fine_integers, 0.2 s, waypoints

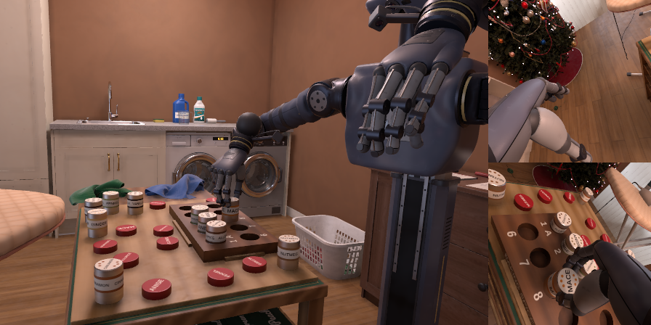R 388 -280 89, 0 0 -100, 95 31 0, 36, tips 15 21 124, 24 72 125, 7 72 125, -10 42 56, -22 42 51. L 545 225 302, 0 0 -100, -100 0 0, 96, tips 15 12 123, 21 -106 124, 4 -106 125, -13 -107 122, -28 -104 102. Base. Camera 956 428 334, -64 -75 -16, -76 65 4
38776,-28002,8900,-18403,-25433,-39,3597,1526,2093,12423,2432,7152,12536,669,7228,12500,-993,4229,5607,-2170,4151,5070,54491,22522,30156,22217,-22202,-4,9600,1511,1199,12309,2107,-10568,12423,400,-10622,12529,-1251,-10687,12155,-2813,-10439,10221,0,0,0

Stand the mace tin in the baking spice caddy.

38793,-28020,7670,-18413,-25437,-32,2128,2009,6324,10621,2099,4781,11744,570,4945,11608,-1005,4249,5593,-2096,4070,5132,54492,22522,30159,22218,-22205,-2,9600,1511,1199,12309,2107,-10568,12423,400,-10622,12529,-1251,-10687,12155,-2813,-10439,10221,-11,0,3
